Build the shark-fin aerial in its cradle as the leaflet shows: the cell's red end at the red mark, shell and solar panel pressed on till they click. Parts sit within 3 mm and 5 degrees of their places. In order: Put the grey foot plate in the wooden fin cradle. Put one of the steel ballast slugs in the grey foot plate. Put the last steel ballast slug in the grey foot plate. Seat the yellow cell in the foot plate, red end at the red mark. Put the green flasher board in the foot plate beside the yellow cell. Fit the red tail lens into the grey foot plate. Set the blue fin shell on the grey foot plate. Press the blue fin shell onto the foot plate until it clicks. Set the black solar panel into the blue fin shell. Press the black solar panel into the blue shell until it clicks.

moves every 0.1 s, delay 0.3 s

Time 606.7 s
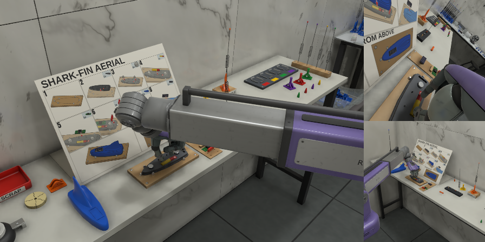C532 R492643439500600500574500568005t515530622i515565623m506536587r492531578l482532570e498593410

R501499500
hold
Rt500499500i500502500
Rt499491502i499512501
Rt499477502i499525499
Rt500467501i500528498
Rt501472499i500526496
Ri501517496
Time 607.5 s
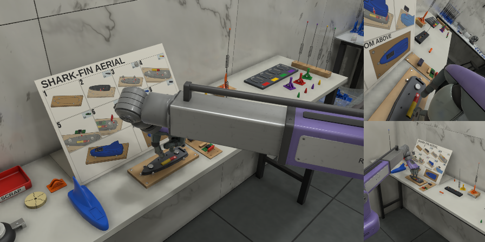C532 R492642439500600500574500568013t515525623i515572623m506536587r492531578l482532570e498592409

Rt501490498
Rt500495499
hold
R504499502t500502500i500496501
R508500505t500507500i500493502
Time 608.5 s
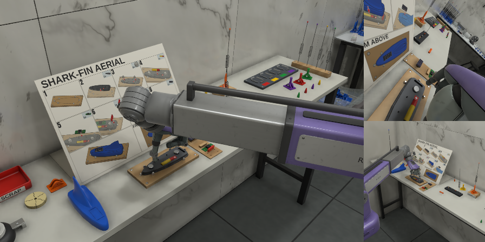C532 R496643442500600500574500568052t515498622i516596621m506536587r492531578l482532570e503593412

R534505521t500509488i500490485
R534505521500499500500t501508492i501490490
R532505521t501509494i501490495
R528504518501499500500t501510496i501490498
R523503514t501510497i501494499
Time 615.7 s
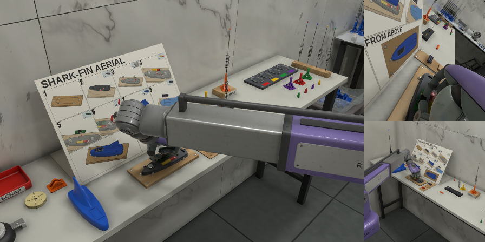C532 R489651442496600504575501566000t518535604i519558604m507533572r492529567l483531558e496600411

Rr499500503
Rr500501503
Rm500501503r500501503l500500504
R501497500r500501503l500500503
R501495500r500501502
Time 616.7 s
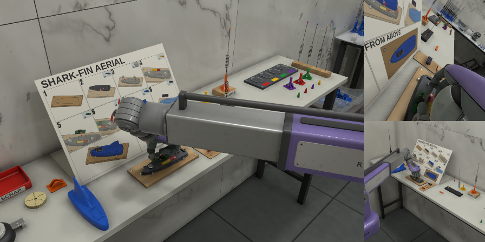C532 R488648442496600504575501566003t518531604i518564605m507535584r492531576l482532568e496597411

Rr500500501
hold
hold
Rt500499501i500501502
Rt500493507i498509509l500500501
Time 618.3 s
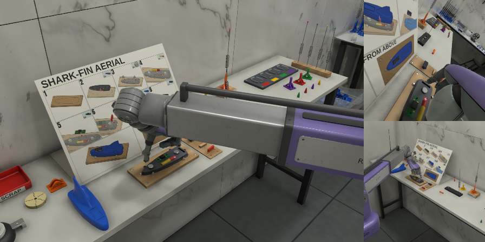C532 R489643443496600504575501566063t515491622i515603619m507536587r492531578l482532571e497593411

R539498515499496499500t500511500i500490502
R543497517499495499500t500511500i500490502
R544498518500495498500t500510500i500489501
R543499518500495498500t500508500i500490501
R537499515499496499500t500506500i500494500
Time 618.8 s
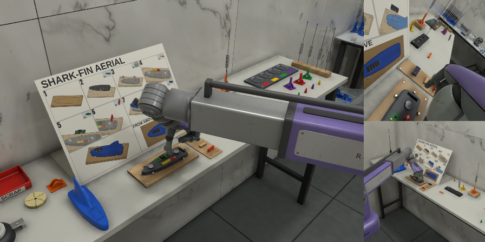C532 R506643449497600501570501571040t515507622i515588622m507536587r492531578l482532571e514592416

R531498512499497499500t500504500i500496500
R521501508500497499500t500505500i500499500
R514506506t500506500i500497500
R506508502500499499500t500498500i500496500r500500499
R502507501t500501499i500492499m500499497r500499497l501500498
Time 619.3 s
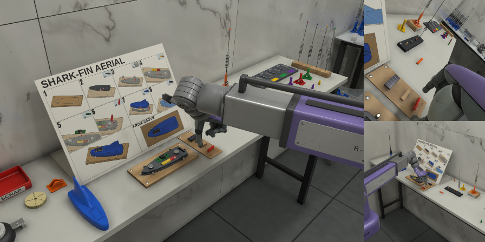C532 R523643456499600500565500576025t515517622i515578623m507536587r492531578l482532571e531592421

R501504500t500498500i500501500m499500500r500500499l501500500
Rt500503500i499500500
Rt500501500i499500500m500501501
Rt501508498i501492499m500500498r500500498l500500499
Rt500501500i500499500m500501500r499500500l500500501
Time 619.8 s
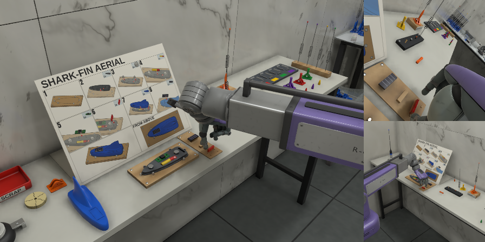C532 R525646457500600500564500577022t515518622i515574623m506536586r492531578l482532570e532595421

R500500500500501500500t500501500i500502500m500500501
R499501499500503501500r500500501
R499502499500503501500
R500504499500502500500
R501507500
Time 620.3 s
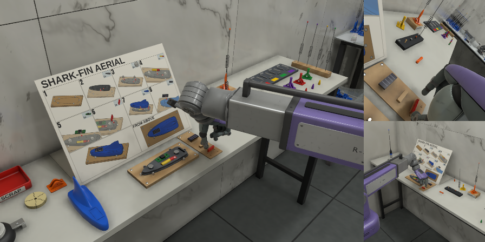C532 R524646457500600500565500576018t515521622i515573623m506536587r491531578l482532570e531595421

R501509500
R501508500
R501506500
R501503500
hold
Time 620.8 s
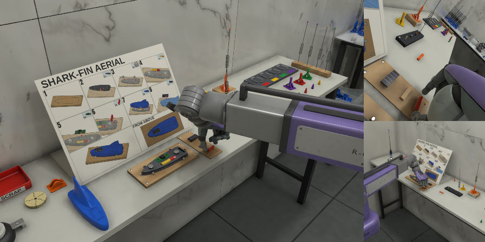C532 R524650456500600500567500575018t515522622i515573623m506536587r492531578l482532571e531598421

hold
Rt500503500i500498500
Rt500505500i500497500
Ri500497500
Rt500504500i500497500
Rt500504500i500497500
Ri500497500
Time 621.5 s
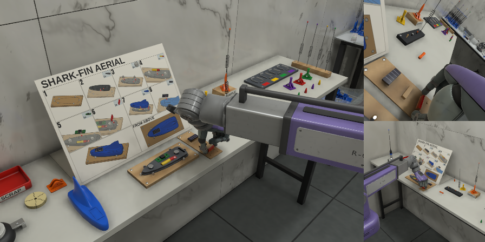C532 R524651456500600500567500575014t516525622i515571623m506536587r492531578l482532571e531599421

Rt500503500i500498500
Rt500501500
Rt500506498i501493499m500499497r500499497l501500498
Rt501511496i502487498m500498496r500499496l502499496
Rt501512496i502487497m500498496r500499496
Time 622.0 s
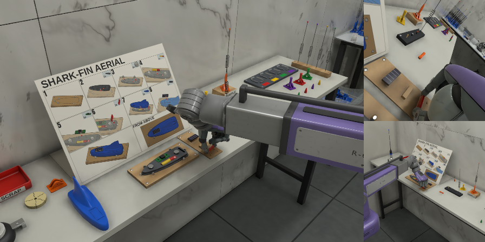C532 R524651456500600500567500575009t516528622i515569623m506536587r492531578l482532571e531599421

Rt501513496i502486497m500498496r500499496l502499496
Rm500498496r500499496l502499496
Rm500498496r500499496l501499496
Rm500499496r500499496l501499496
R501498500m500499496r500499496
R501494500m500499496r500499496l501500497
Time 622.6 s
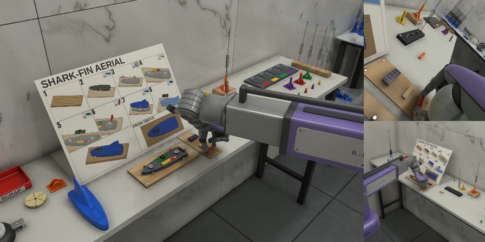C532 R524651456500600500567500575006t516530621i516568623m506533581r492530573l484530564e531599421

R501489500500499500500m500499496r500499496
R499487500500493500500m500499496r500499496
R497488500500485500500
R491489498500475500500m500500497r500500497l500501499
R484490496500467500500
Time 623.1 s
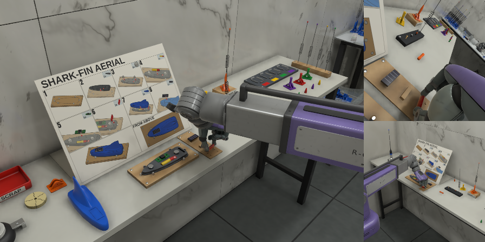C532 R524648456500600500566500576005t515530621i516567623m507532575r492528568l484530559e531596420

R479491496500462501500
R478493496500460501500m500501498r500500497l500501500
R478495496500460501500
R478497496500460500500
R478498496500461501500
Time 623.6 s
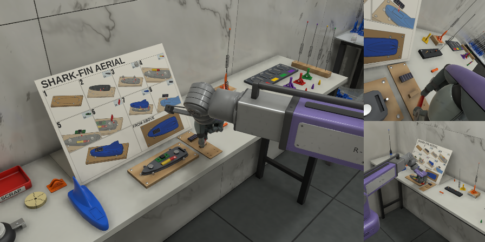C532 R517643455501600500519500598005t515530621i516567623m507532571r492528566l483530557e538593415

R478500496500461501500
R483503497500466501500
R489506499500472501500
R495508499500482501500
R499508500500491501500
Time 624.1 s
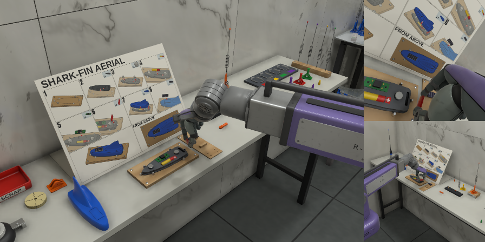C532 R505643453502600500453500588005t515530621i516567623m507533570r492528564l483531557e543593418

hold
hold
R501500500
Rt502513496r499501498
hold
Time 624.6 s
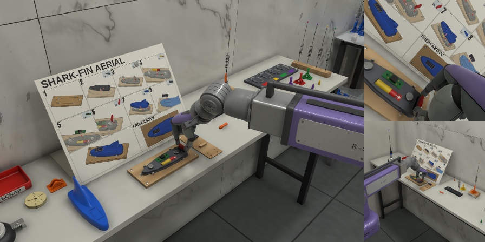C532 R503646452501600501434500575005t515530621i516567623m507533570r492528564l483531557e545595420

R500499500
R499500499500499501500
R499501499
R500501499500499500500
R500501500
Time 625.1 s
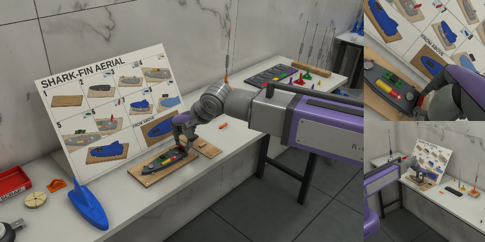C532 R502646452501600501434500575005t516530621i516567623m507533570r492529564l483531557e545596420

R501501500
R501501500
R501501500
R501501500
hold
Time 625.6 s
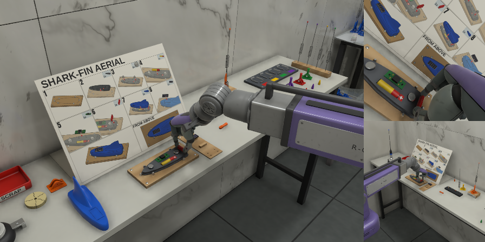C532 R502648452501600501433500574005t516530621i516567623m507533570r492529564l483531557e545596420

hold
Rt502509497i501490498r500500499
Rt500503499i500497499l501500500
Rt500499500i500501500r499500500l499500500
Rr499500500l499500500
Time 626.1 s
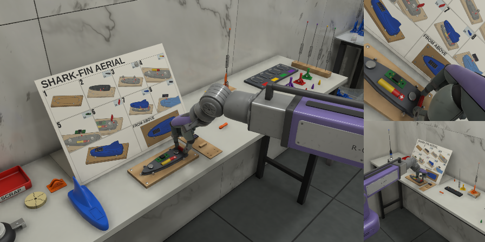C532 R502648452500600501433500574005t516530621i516568623m507533570r492529564l483531557e545597420

Rt500499500r500500499l500500501
Rt500498500i501500500r501500500l501500500
Rt500496500i500502500
hold
Rt500496501
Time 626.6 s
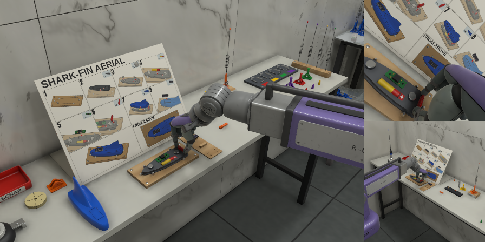C532 R502648452500600501433500574007t516529621i516570623m507533570r492528564l482531556e545597420

R501497501t500496501m500500504r499500503l500500502
R501493501t499497500m500501507r499499505l500500508
R501489500t499498500i499500500m500502512r499501509l500500510
R501486500i499501500r500501506l500501510
R501486500m500502506r500501504l500501506
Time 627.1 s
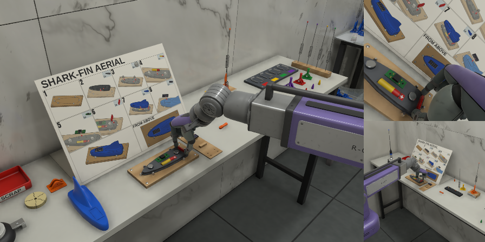C532 R502648452500600501433500574013t516524622i516572623m507532572r492528566l482531557e545596420

R501487500m500502504r500501503l500501505
R501492500l500501502
Rm499501503r500501502l500501502
Rr500501501l500501502
Rm500501502r500501501
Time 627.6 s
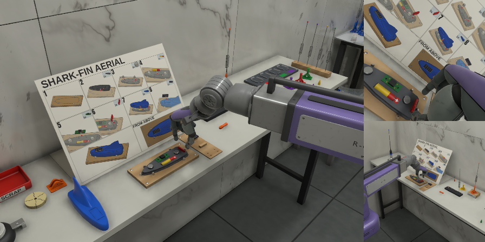C532 R502641452500600501433500574017t515522622i515573623m507535583r492530576l482532568e545591420

hold
Rt500499500i500502500m500501502
Rt500492502i501509500m499505508
Rt500481502i502519499m498523528
Rt500473501i505525497m498544534
Rt500476499i504522496m499554527
Rt500485498i506513497m502547511
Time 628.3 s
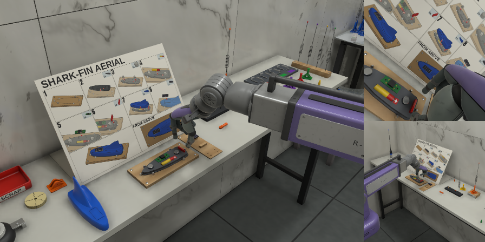C532 R502641452500600501433500574033t515514623i516582623m505542597r492531578l482533570e545591420

Rm502529501
Ri503501500
hold
R497499496500496500500t500503500i501497501m500496500
R490498488500490500500t500507500i500494502m500492500
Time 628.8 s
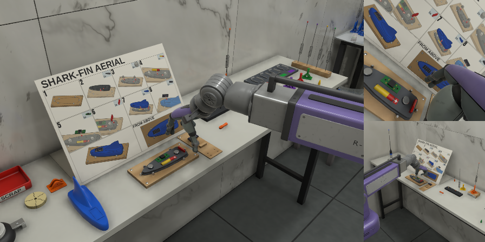C532 R502641452500600501433500574093t515491622i523603619m506604623r492531578l482533570e545591420

R479498476500482500500t500510500i500491503m500489500
R468497465499474501500t500511500i500490503m500489500
R460497456499468501500t500511500i500490502m500489500
R456496453499465500500t500509500i500495501m500495500
R455496451499464500500t500503500i500496501m500495500
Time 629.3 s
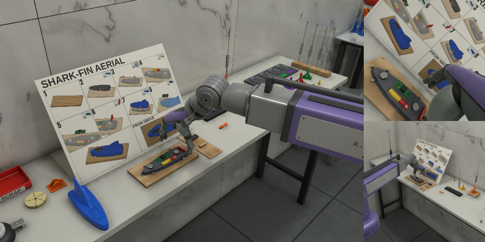C532 R494641443501600501418500557079t515500622i523594622m506594623r492531578l482533570e541591418

R455495452499463501500t500501500i500496500
R455495452499463501500t500501500
R454495452499463501500t500502500
R453496453499463501500t500503500i500499500m500497500
R453498456499463501500t500499500i501500500m501500500
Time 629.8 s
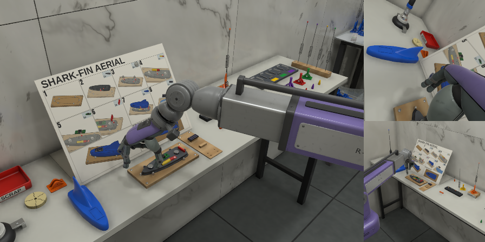C532 R471639419501600501400501497063t515508622i523586623m506586623r492531578l482533570e521589413

R457503464498467500500t499500500
R466511476498474500500i500501500m500501500
R478515487499482501500t500501500
R490515495499490501500
R498510498
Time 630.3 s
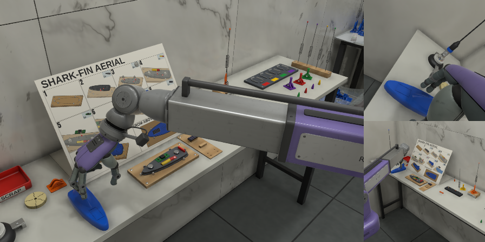C532 R448641399501600500419501441061t515509622i524585623m507585623r492531578l482533570e492591410

R501504500500499500500
hold
hold
hold
R502500499
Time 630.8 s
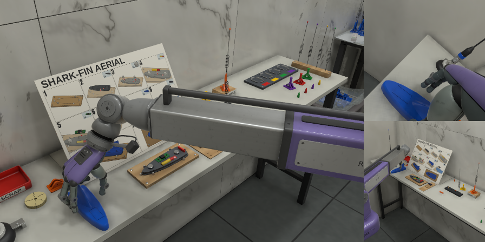C532 R445646398500600500425500434061t515509622i524586623m506585623r492531578l482533570e488595411

R502503499
R502507500
R501509500
R501509500
R501508500
R501506500
R501504500
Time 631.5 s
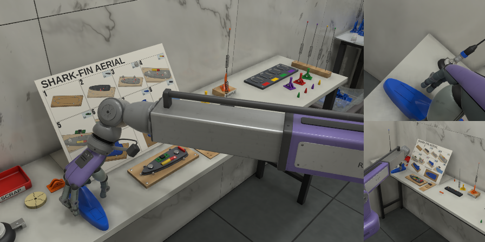C532 R445649397500600500425500434061t515509622i524586623m506585623r492531578l482533570e488598411

hold
hold
Rt500502500i500498500m500498500
R501499500t500505500i500494500m500495500
Rm500495500
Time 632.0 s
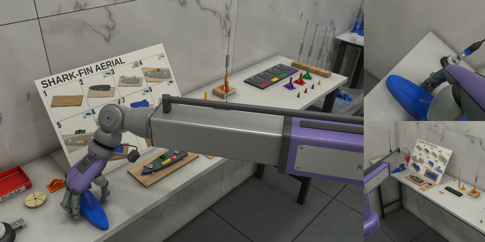C532 R445652397500600500425500434061t515510622i524586623m506585623r492531578l482533570e488600411

Ri500495500m500495500
Ri500495500m500495500
Rt500501500i500495500m500495500
Ri500495500m500499500
Rt500498500i500495500m500501500
Rt500505499i500499500m500497499
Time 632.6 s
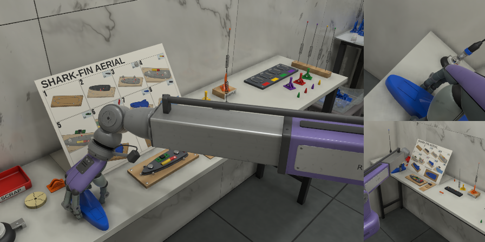C532 R445652397500600500425500434049t515514622i524578623m506579623r492531578l482533570e488600411

Rt501513498i499496500m500493499r500499497l501499498
Rt502520496i499493499m500490498r500499496l502499496
Rt501519496i499491499m500490498r500499496
Rt501519496i499489498m500489497r500499496l502499496
Rm500489497r500499496l501499496
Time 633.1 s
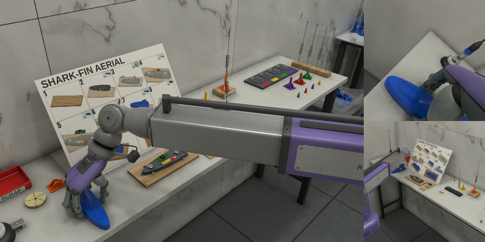C532 R445652397500600500425500434046t515515622i524576623m506577623r492531577l482532569e488600411

Rr500499496l501499496
Rt501519496i499491499r500499496l501499496
Rr500499496l501500496
Rr500499496
R501495500500501500500r500499496
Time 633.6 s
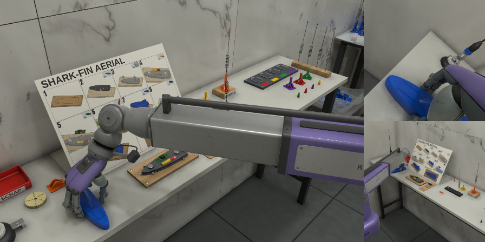C532 R445652397500600500425500434044t515516622i523575623m507576623r492529570l484530561e488600411

R502490501500502500500r500500496l500501498
R506484505500508500500
R514480513500517500500
R524480523500526501500r500500497
R535484534500534501500
R541488540501538500500
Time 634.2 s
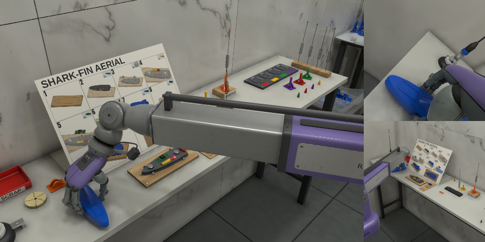C532 R447648399501600500420500440044t515516622i523575623m507576623r492528566l483531557e492596410

R543491542501539500500
R544494543501540500500
R543496542501540500500
R542496542501539499500
R542495543501539499500
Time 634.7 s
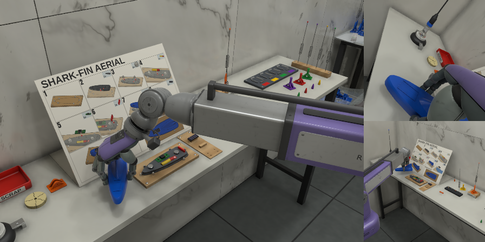C532 R465642417500600500400500498044t515516622i523575623m507576623r492528564l483531557e518591412

R538497539501536499500
R531502531501531499500
R520507520501523499500
R510510510501513499500
R503510503501506499500
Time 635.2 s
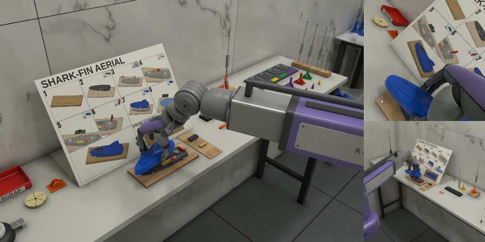C532 R485641437500600500421501561044t515516622i523575623m507576623r492528564l483531557e533591413

hold
hold
hold
R501499500501500499500
R501500501
